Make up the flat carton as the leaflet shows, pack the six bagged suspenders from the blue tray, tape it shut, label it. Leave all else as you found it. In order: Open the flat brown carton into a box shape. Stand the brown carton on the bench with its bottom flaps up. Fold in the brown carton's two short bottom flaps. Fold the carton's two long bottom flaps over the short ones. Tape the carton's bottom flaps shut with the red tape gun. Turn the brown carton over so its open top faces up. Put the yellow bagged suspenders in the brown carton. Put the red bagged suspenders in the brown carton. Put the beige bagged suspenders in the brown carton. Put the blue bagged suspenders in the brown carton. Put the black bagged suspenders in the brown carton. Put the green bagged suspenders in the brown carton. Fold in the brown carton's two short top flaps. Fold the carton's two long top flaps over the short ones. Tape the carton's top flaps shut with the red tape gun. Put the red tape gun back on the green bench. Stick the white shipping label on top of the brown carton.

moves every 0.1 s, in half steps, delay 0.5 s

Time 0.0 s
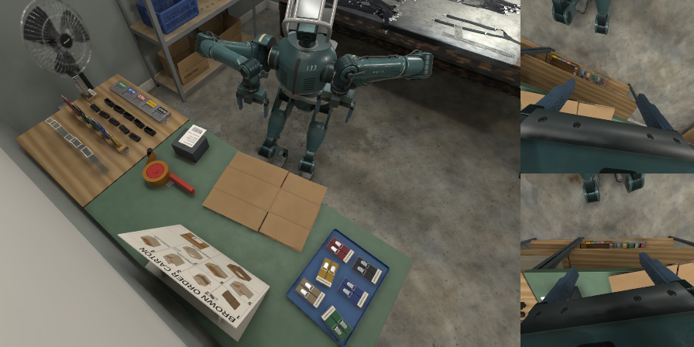C559 R487704451499600500590500456110e439660507 L567691429500600501590500456110e638650448

hold
R500498500 L500498500
R500490500e500490500 L500490500e500490500
R500478500e500478500 L500478500e500478500
R500466500e500466500 L500466500e500466500
R500458500e500460500 L500458500e500460500
R500450500e501454501 L500450500e499454501
R500448500e501454501 L500448500e499454501
R500454500e500456500 L500454500e500456500
R500456500e500456500 L500456500e500456500
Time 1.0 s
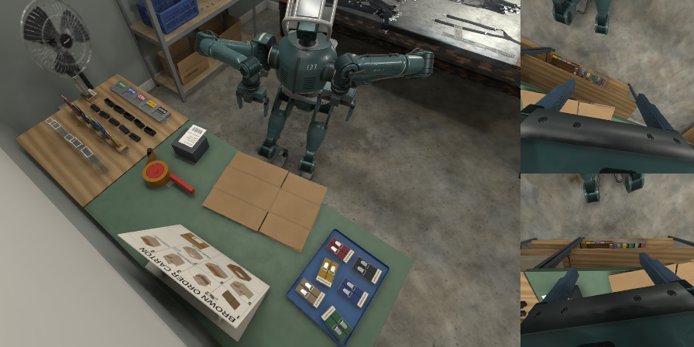C559 R487701451499600500590500456110e439658507 L567689429500600501590500456110e638648448

R500456500e500456500 L500456500e500456500
R500458500e500458500 L500458500e500458500
R500458500e500458500 L500458500e500458500
R500460500e500460500 L500460500e500458500
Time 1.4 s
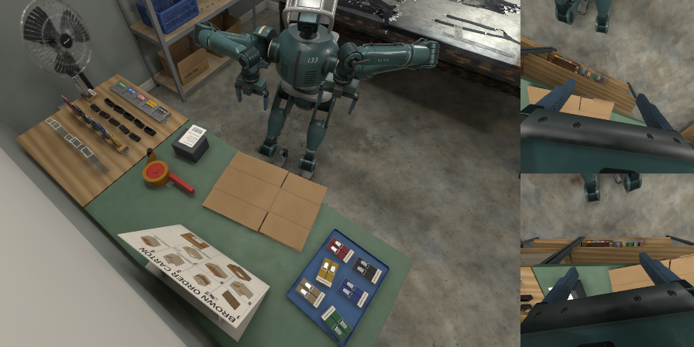C559 R487693451499600500590500456110e439649507 L567680429500600501590500456110e638639449

R500458500e500458500 L500458500e500458500
R500460500e500458500 L500460500e500458500
R500458500e500458500 L500458500e500458500
R500458500e500458500 L500458500e500458500
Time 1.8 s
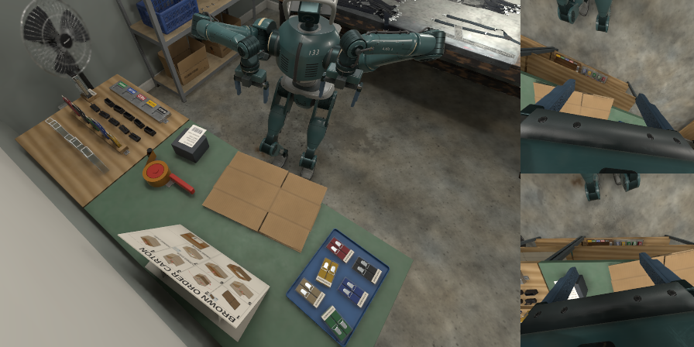C559 R487682451499600500590500456110e439640507 L567669429500600501590500456110e637630449

R500458500e500458500 L500458500e500458500
R500458500e500458500 L500458500e500458500
R500460500e500460500 L500460500e501460499
R500460500e500460500 L500460500e501460499
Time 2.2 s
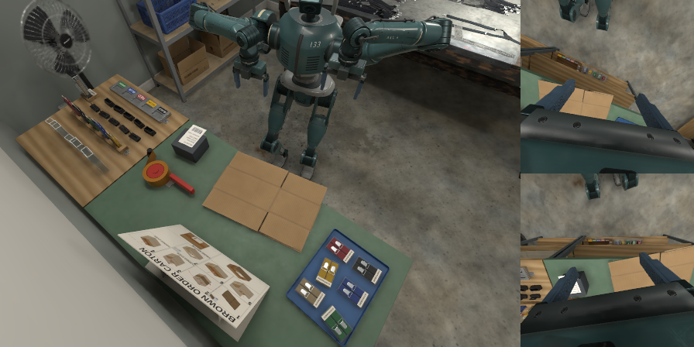C559 R487674451499600500590500456110e439631507 L567662429500600501590500456110e637621449

R500460500e500460500 L500460500e500458500
R500460500e500458500 L500460500e500458500
R500462500e500458500 L500460500e500458500
R500468500e497462500 L500468500e501462499
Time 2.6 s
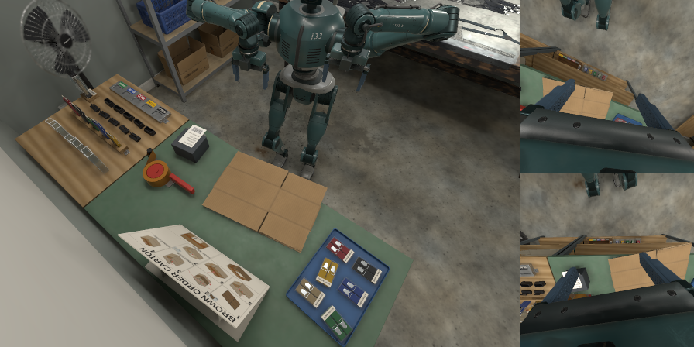C559 R487664451499600500590500456110e439622507 L567652429500600501590500456110e637612449

R500476500e497470500 L500478500e501470499
R500488500e499484499 L500490500e501484499
hold
hold
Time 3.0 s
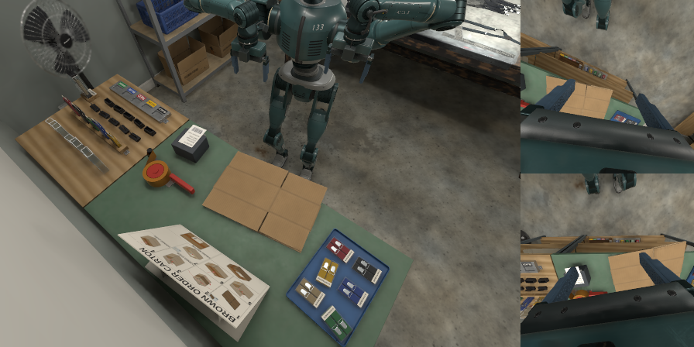C559 R487656451499600500590500456110e439613507 L567643429500600501590500456110e638603449

hold
R500498500
hold
L499498499
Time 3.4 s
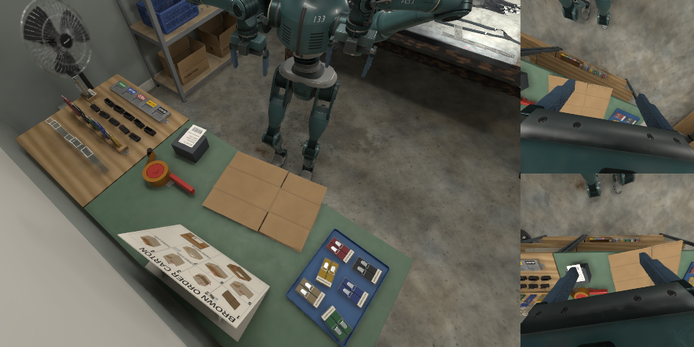C559 R487651451499600500590500456110e439607507 L567638429500600501590500456110e638597448

L495500493499500501500
L489506485494502503500
L483510477490504507500
L477510468486506509500
L470512459482508514500e498518482
L462514449478510515500e496522478
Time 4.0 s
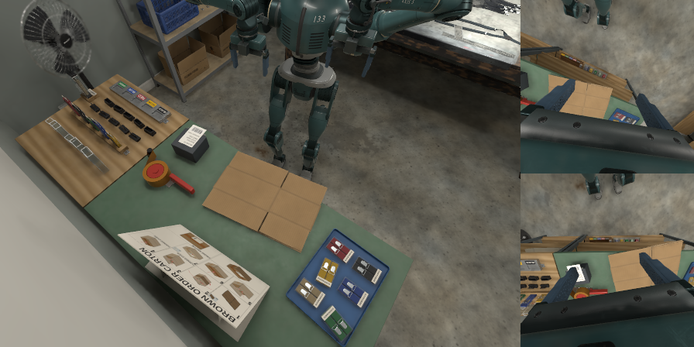C559 R487651451499600500590500456110e439607507 L567638429500600501590500457110e638597448

L458514442475510518500e496524478
L453510435471512520500e495526476
L447508430468516523500e496530475
L442504425464518524500e496534475
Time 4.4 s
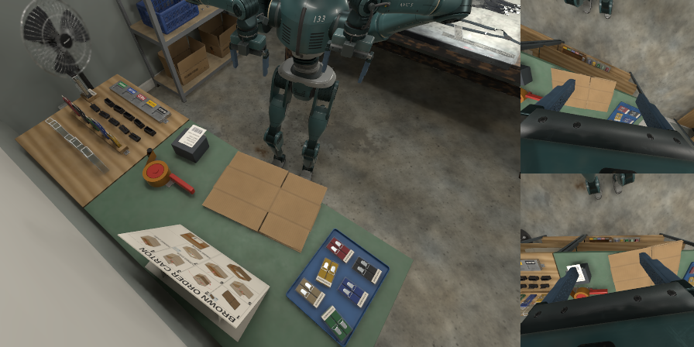C559 R487651451499600500590500456110e439607507 L563640424495600493589501454110e637598447

L439498422460520526500e497538473
L437490423457522526500e497542473
L437482426452524526500e499544475
L438476429449526526500e500548476
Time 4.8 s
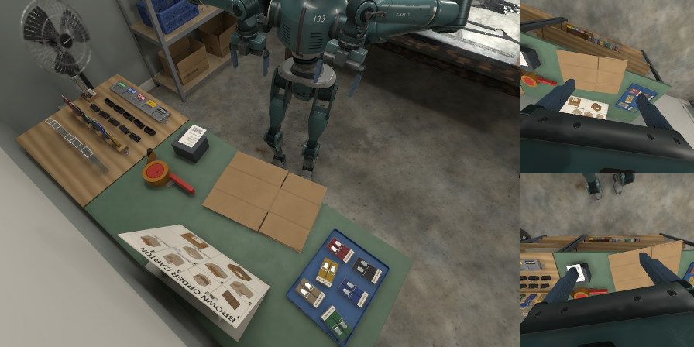C559 R487651451499600500590500456110e439607507 L554643411480595476584504446110e636603442

L439468436446528526500e502552477
L442462444442530525500e502554480
L449456455439530522500e505556483
L456454468436530520500e505558486
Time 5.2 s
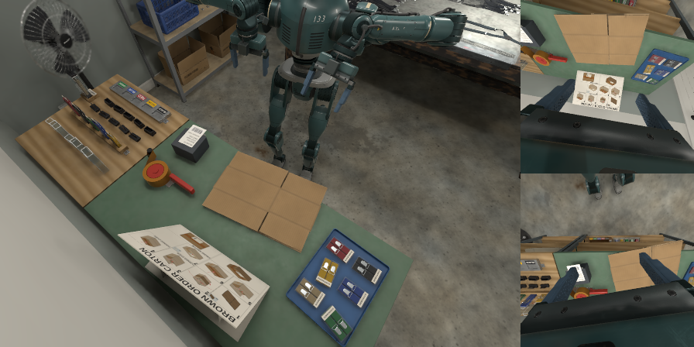C559 R487651451499600500590500456110e439607507 L541642395460580455575500433110e635610436

L465454482434530518500e511560491
L474460493433530514500e513558495
L484466499434526510500e513556498
L493474507435522506500e513552501
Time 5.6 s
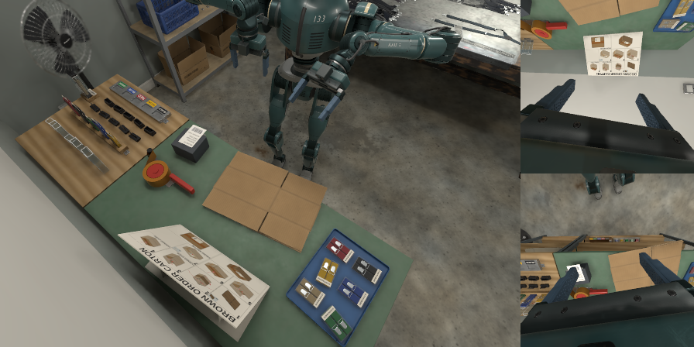C559 R487651451499600500590500456110e439607507 L530637383440554441563487423110e635621432

L500484511438518503500e511552502
L506494514439516498500
L509506517442514493500
L512518519443514488500
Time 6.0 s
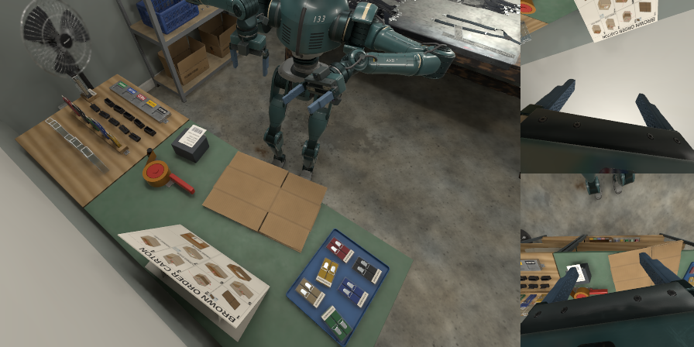C559 R487651451499600500590500456110e439607507 L522627378420512441548453426110e636632429

L512530525446512485500
L512540525450512481500
L512548525452512478500
L512556522455512475500e518526516
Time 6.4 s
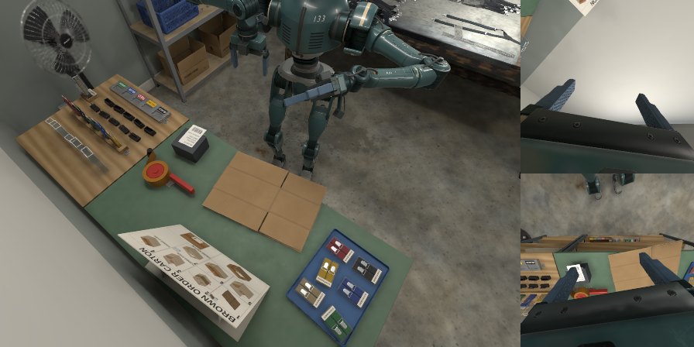C559 R487651451499600500590500456110e439607507 L522624381414490451540427445110e639643430

L514564521459510473500e515530516
L514568518462508473500
L513566515465508473500
L515564514469508472500e510514512
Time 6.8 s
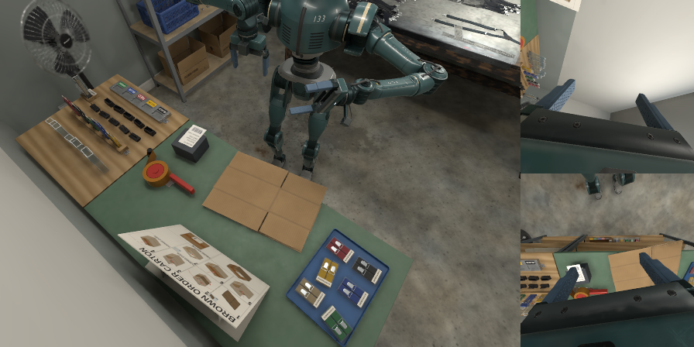C559 R487651451499600500590500456110e439607507 L525630386408483465527407475110e643651433

L516564509473508473500e512516514
L517560508478506477500e510514512
L517552505481504480500e509508511
L516544504485504481500e507508510
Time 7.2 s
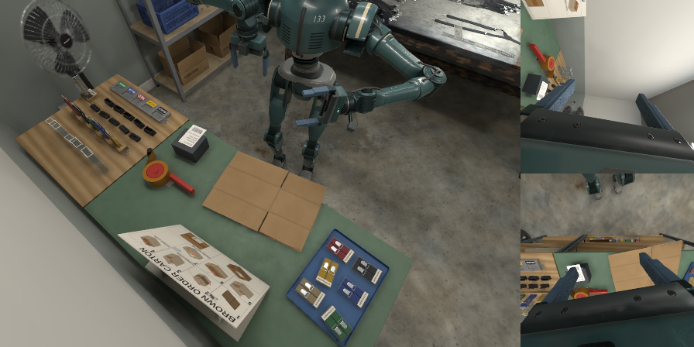C559 R487651451499600500590500456110e439607507 L528642390403492476507400503110e646657436

L513536501488504484500e503508506
L510528501490502488500
L506518500494502492500
L503508500
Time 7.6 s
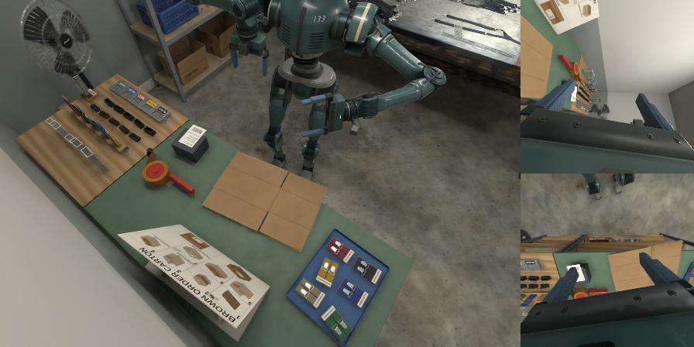C559 R487651451499600500590500456110e439607507 L531657393402508482488404525110e649660439

hold
L500500500
hold
hold
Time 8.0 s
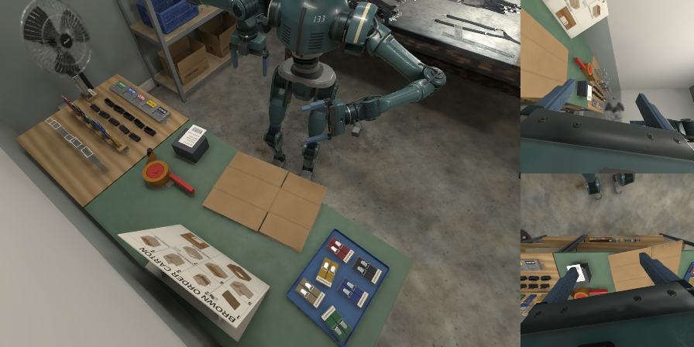C559 R487651451499600500590500456110e439607507 L534663393403516483479408533110e650661441

R498524496500526497494 L523526505501500487487
R500548492500550494488 L543552509505502474474
R500560489500562492500 L553566510507502469500
R498560487500562492495e490514502 L550566511507502469470
R495560487501562493500 L550566511506502467500
R495558487502562491494 L551564512506502467475
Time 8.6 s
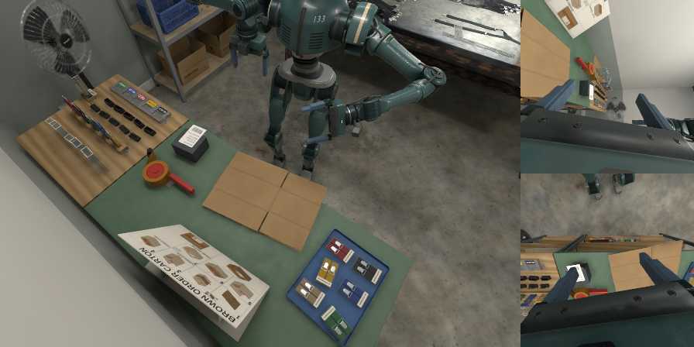C559 R487651451499600500590500456110e439607507 L534665393403518484477409534110e650661441

R497558486502562491500 L553564510507502469500
R497558486502562491494 L551562509507502469480
R497558486505562491500 L554564509507502469500
R497560489505562491494e497516494 L554562509506504467483
